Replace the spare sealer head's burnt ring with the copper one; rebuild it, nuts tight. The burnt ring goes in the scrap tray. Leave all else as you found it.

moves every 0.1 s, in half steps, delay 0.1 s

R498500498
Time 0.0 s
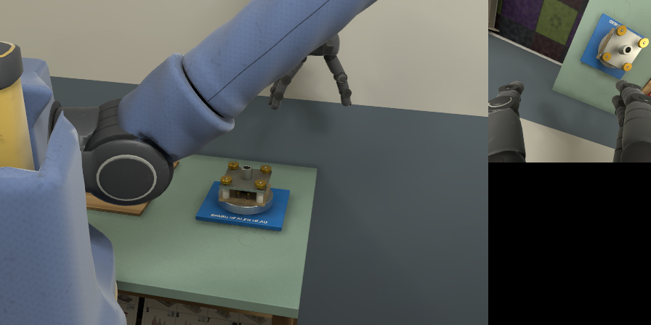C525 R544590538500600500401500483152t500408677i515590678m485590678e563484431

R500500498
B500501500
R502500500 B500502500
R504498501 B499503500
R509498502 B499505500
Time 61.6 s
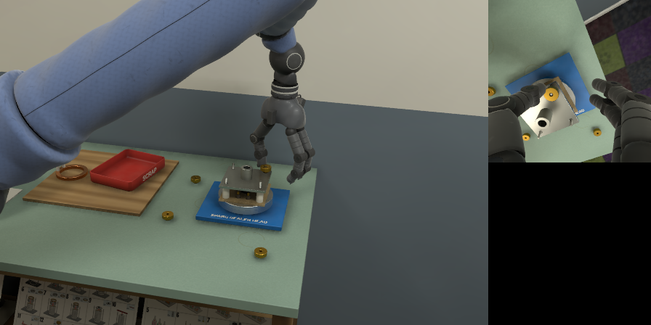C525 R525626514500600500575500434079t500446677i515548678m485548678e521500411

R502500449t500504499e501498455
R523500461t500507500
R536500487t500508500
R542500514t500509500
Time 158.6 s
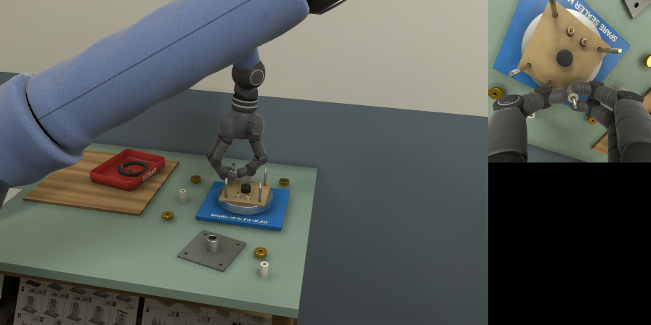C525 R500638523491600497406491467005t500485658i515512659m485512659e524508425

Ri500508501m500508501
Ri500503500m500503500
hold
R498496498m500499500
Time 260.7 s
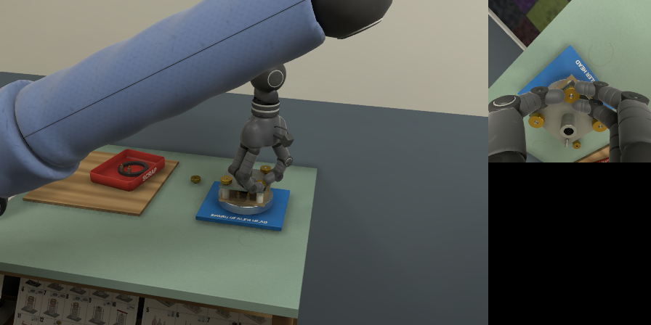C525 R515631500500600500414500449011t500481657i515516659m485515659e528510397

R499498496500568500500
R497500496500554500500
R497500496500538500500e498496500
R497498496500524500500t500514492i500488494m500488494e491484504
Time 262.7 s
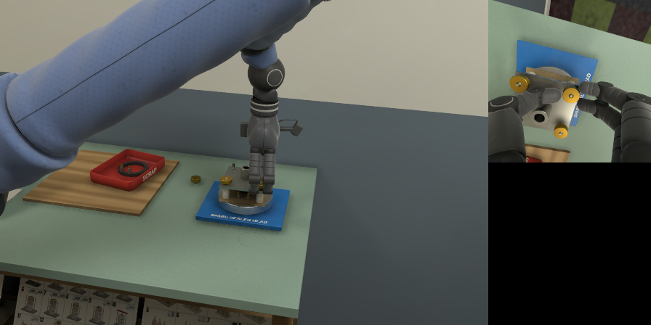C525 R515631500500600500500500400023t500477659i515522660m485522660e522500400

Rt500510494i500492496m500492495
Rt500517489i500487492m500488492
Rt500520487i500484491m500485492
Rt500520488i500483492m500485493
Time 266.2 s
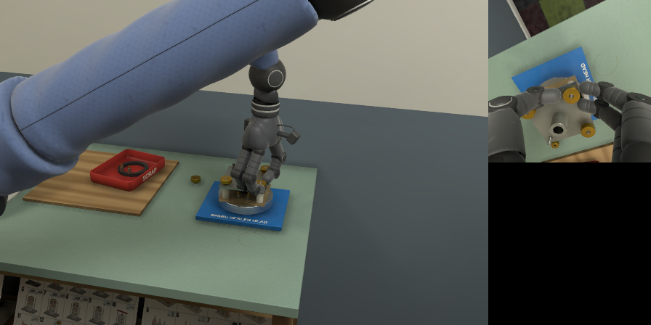C525 R515631500500600500440500420026t500475658i515524660m485523660e525505398

R498470498
R498454498
R496448501t500499500i500501500m500502500
R488460511
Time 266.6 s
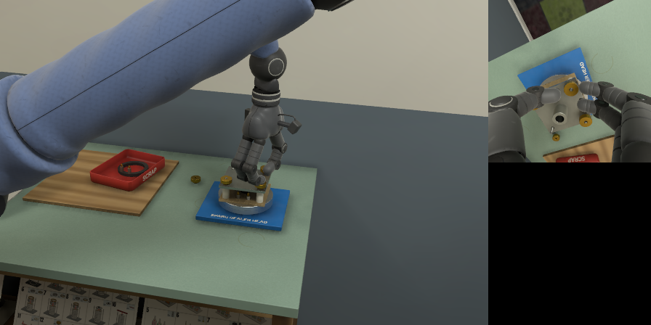C525 R515624500500600500440500420026t500475659i515524660m485523660e523502397

R474478523500502500500
R459494541498504500500i500501500
R444500558498506500500
R432504569500506502500
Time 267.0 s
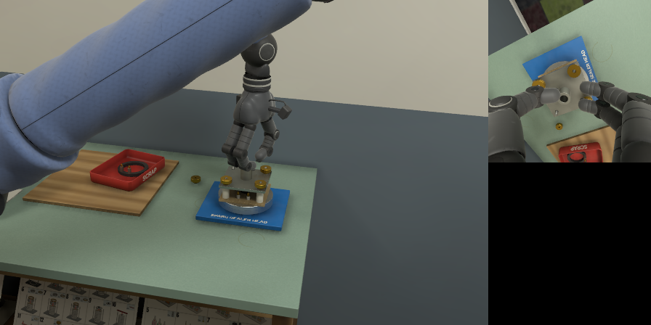C525 R509619507500600499438499422028t500474659i515525660m485525660e522501401

R429506571500506502500
R434514568
R441526561500504500500
R444532556500506502500e509538576
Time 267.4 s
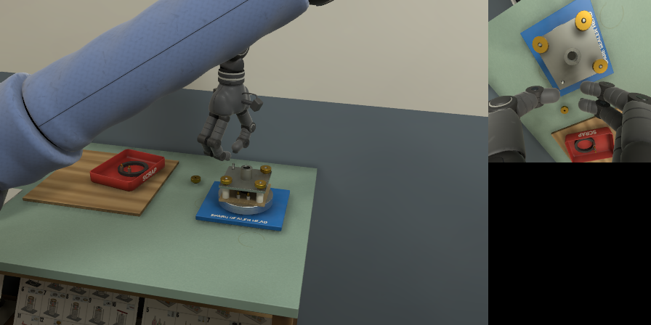C525 R494622522500600498435499424029t500474659i515525660m485525660e523504420

R447540551e508540570
R452548548500504502500
R454550546
R454552544502504502500
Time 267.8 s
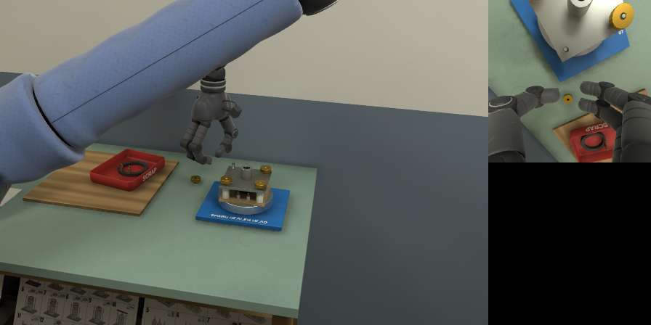C525 R484631534499600497432497427029t500474659i515525660m485525660e522510437

R456554543502504502500e468488565
R463548538502504502500e463480560
R471532528
R484520513
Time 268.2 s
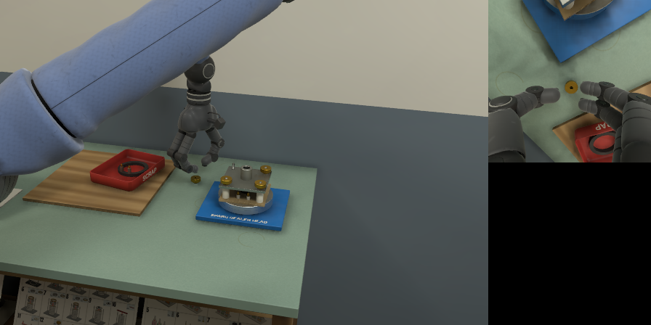C525 R475642543499600497430497429029t500474659i515525660m485525660e515508453

hold
R498500498
hold
hold
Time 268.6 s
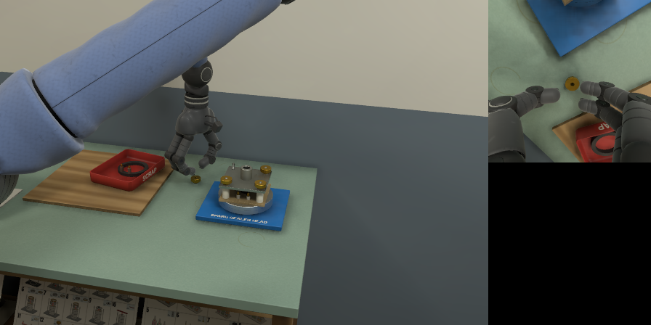C525 R474644544498600498430497428029t500474659i515525660m485525660e515509455

R501510494
R504520489
R504530489
R501532494t500504500i500496500m500496500
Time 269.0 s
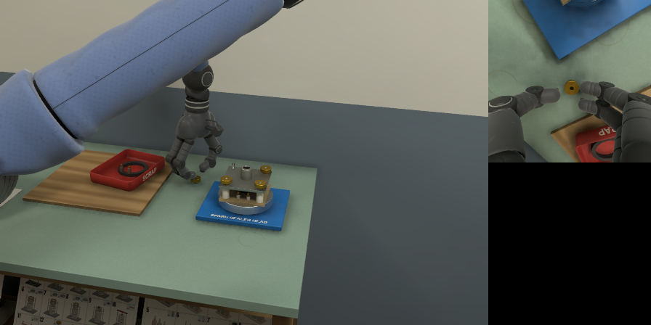C525 R474647543498600498430497428029t500474659i515525660m485525660e516510455

R499526496t500505500i500495500m500495500
R499516496t500505500i500495500
R500506498t500503500i500495500m500495500
R500502498t500502500i500495500m500495500
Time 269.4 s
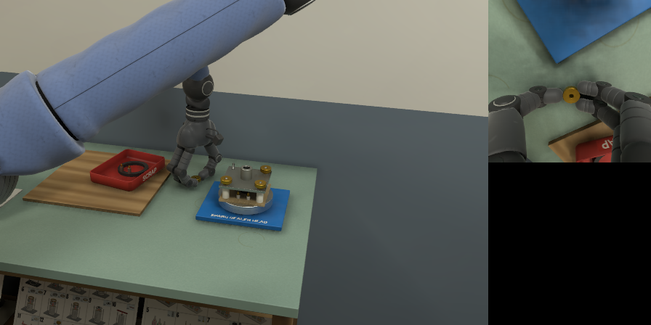C525 R474652542498600498430497428019t500479659i515520660m485521660e517513456

Rt500499499i500498499m500499500
Rt500504497i500496497m500497498
Rt500508495i500493496m500494496
R500498498t500506497i500496498m500496498
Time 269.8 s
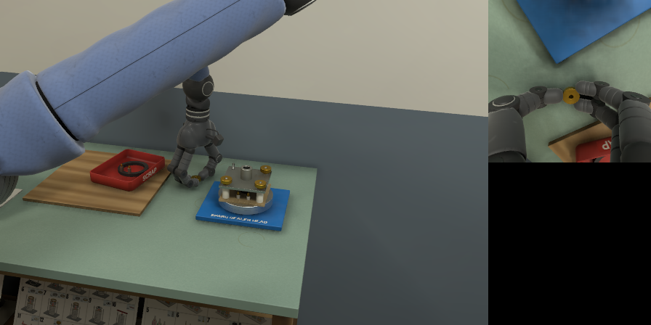C525 R474652542498600498430497428015t500480657i515518659m485518659e517513456

R498486498t500507498i500494498m500495498
R500470498500498500500t500506498
R507446493500496500500i500493498
R515428485500494500500t500507497m500494498
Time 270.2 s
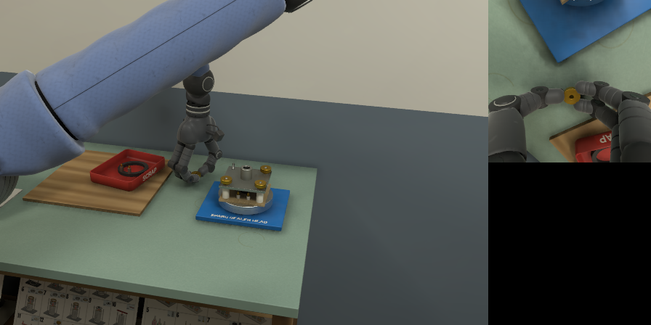C525 R475647542498600498431497428014t500481657i515517660m485518659e517512455

R529420474500488500500i500492497m500493498e489446447
R544422463500482498500t500509496i500491496m500492497e475424438
R559430449500476498500e481434426
R571442439498472500500m500492497e498460417
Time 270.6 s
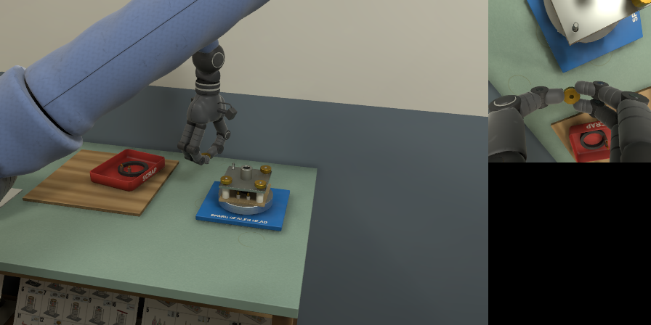C525 R483631536499600499439498421013t500481657i515517660m485517659e515501443

R570464443498474500500e516494426
R558484452498478498500t500508496i500492496m500493497e518506446
R540502466498484498500t500507497i500493497e510504469
R524508479500490498500m500494497
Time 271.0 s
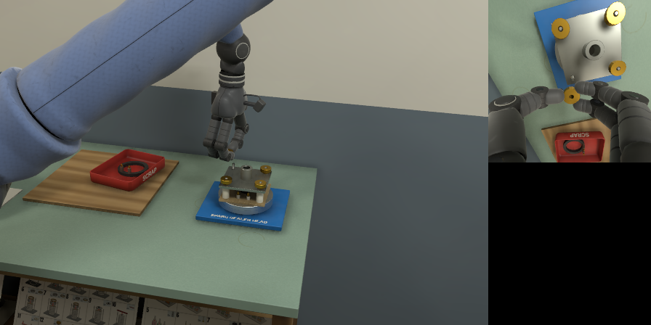C525 R497624525498600498454497411013t500481658i515517660m485517660e517497426

R510510490t500506498i500494497m500495498
Rt500504499i500495498m500496499
R499502496498500498500
Ri500496498
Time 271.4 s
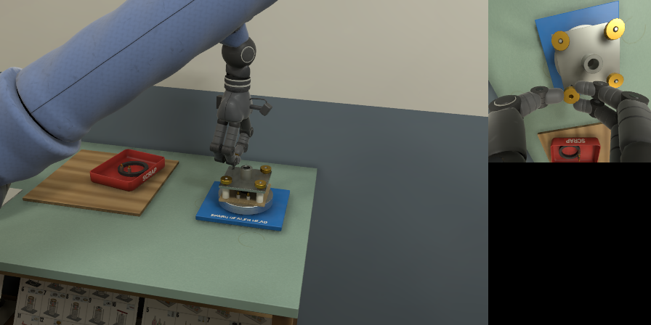C525 R499626523498600498457498410014t500480659i515517660m485517660e518498424

Rm500497498
R498502498t500504498
R500506500
R500508500
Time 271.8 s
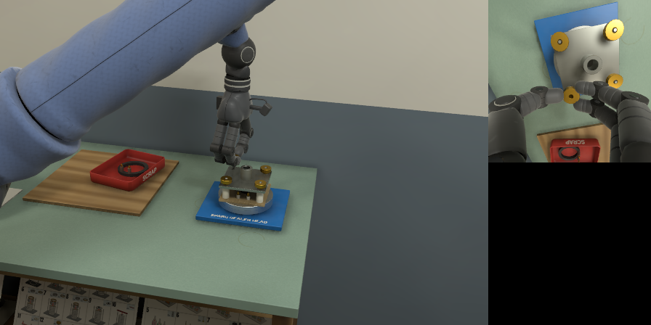C525 R499626523499600497457497410014t500480659i515517660m485517660e517497425

R500510498
R497510496502502500500
R497512496
R500510498
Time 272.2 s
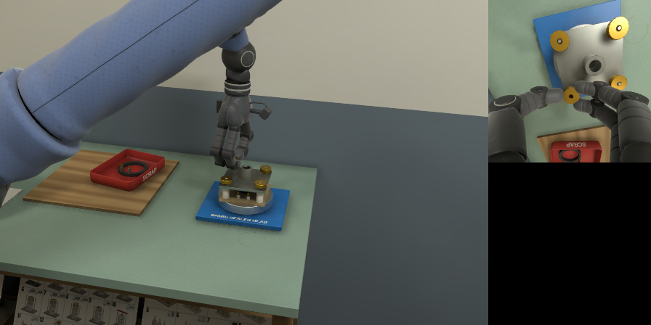C525 R499628523499600498456498410014t500480659i515517660m485517660e518499425

R500510498
R500510498
hold
Rt500505498m500496498
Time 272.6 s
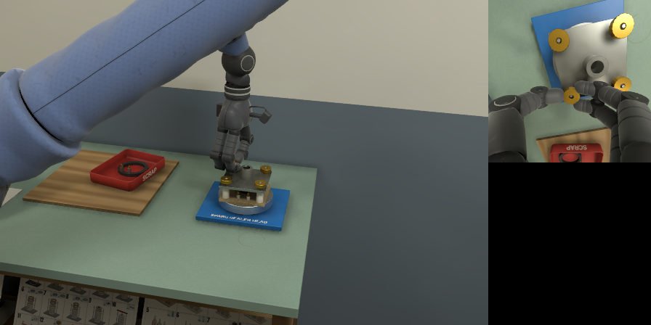C525 R499630523499600498456498410014t500480658i515517660m485517660e519500426

Rt500507497i500494498m500494498
Rt500508496i500493497m500493497
R500502498500502500500
R500502498500514500500
R500500498500530500500t500507497
R499500496500550500500
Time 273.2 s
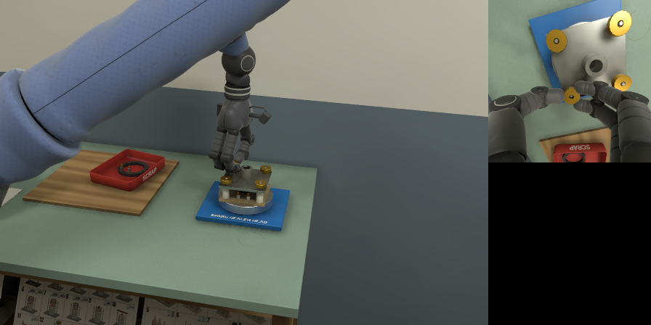C525 R499630523499600498450498414013t500481658i515517660m485517660e519500426

R499502496500564500500
R501500496500572502500
R501500496500572500500
R499502496500566500500
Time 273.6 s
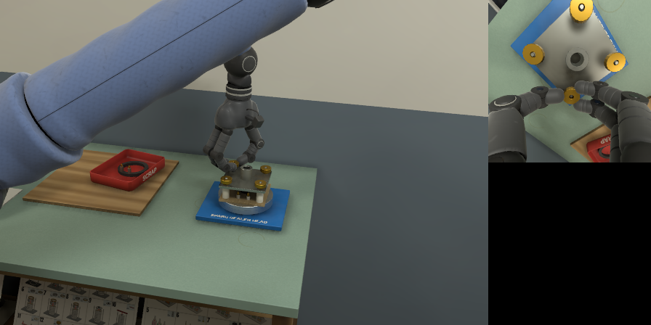C525 R499630523497600499415497447013t500481658i515517660m485517660e523505423

R499500496500554500500t500506497i500494497m500494497
R499500496500536500500m500495498e505510497
R499500496500522500500t500504498i500496498m500496498
R500498498500510500500t500501500i500499500m500499500
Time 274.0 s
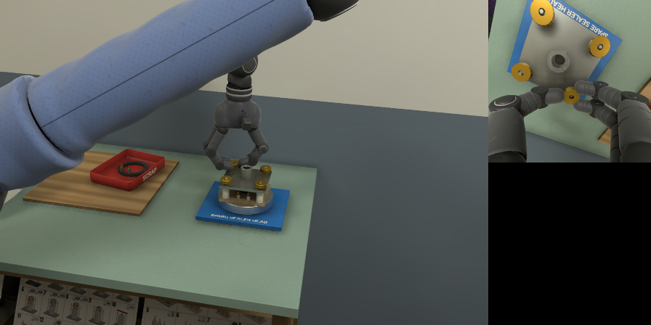C525 R499630523498600500402498479013t500481658i515517660m485517660e526509422

R498496498500500500500t500499500i500501500m500501500
R495490497500492498500t500498500i500502500m500502500
R489484496502488498500t500497499i500503499m500503499
R482478493502484498500t500495500i500506500m500505500
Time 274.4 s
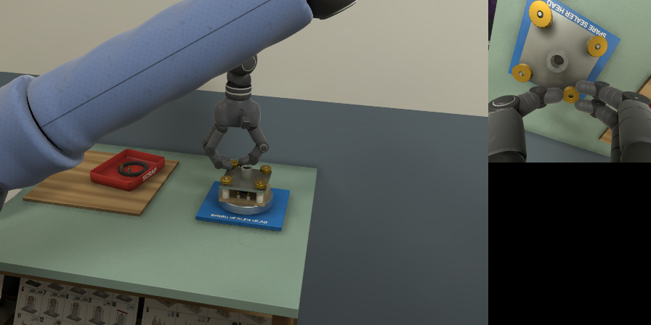C525 R499629523498600499402498478018t500478659i515518660m485519660e525509422

R478480492502484498500t500486499i500514500m500513500
R478486490500488498500t500481505i500520510m500520510
R476492482500492498500t500478515i500521517m500521517
R470498461t500485517
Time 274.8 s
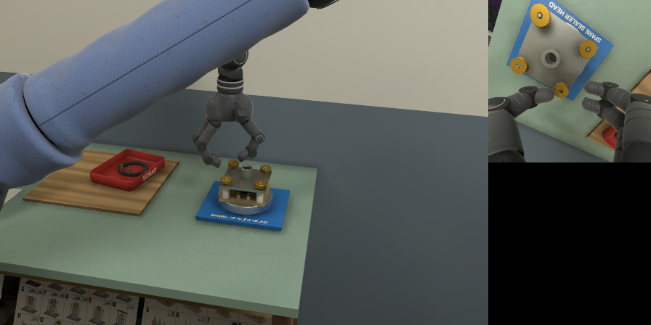C525 R495626521500600500405500469052t500461662i515536667m485536666e523505421

R463500448500498500500t500494511i500508508m500508508
R459498459
R458500484t500505499i500501501
R462502514t500507497
